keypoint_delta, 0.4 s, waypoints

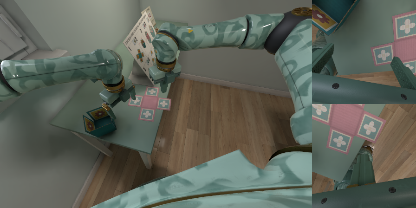R 34 382 352, 0 100 0, 89 0 45, 0. L -137 412 282, 1 100 -1, 58 0 81, 110. Base. Head -18 54. Camera 1342, 0 81 58, 100 0 0

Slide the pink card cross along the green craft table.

R500500500500500500500500500 L509506502497500502502500499 B500500500
